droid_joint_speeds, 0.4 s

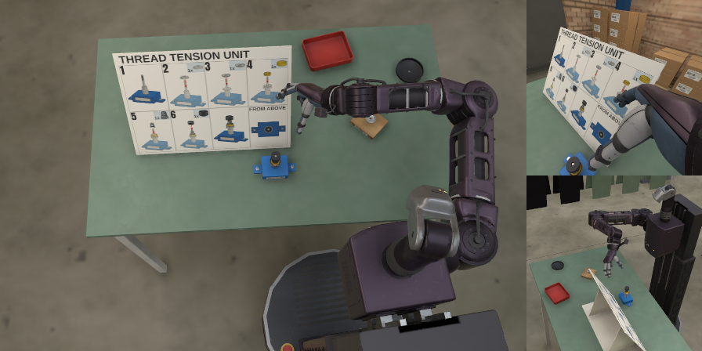R joints 92 22 -76 113 66 -66 92, 448 130 210, -16 53 -83, 96 27 -1, 81, tips 13 -11 103, 20 89 104, 5 90 105, -9 34 55, -18 32 50. Torso joints 615. Base. Camera -66 281 1278, 33 -6 -94, -15 -99 0

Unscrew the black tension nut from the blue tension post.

[0.59, -0.58, -0.63, -0.14, 0.16, 0.07, -0.45, 0.00, 0.000, 0.000, 0.000, 0.000, 0.000, 0.000, 0.000, 0.000, 0.000, 0.000, 0.000, 0.000, 0.000, 0.000, 0.000, 0.000, 0.000, 0.000, 0.000]
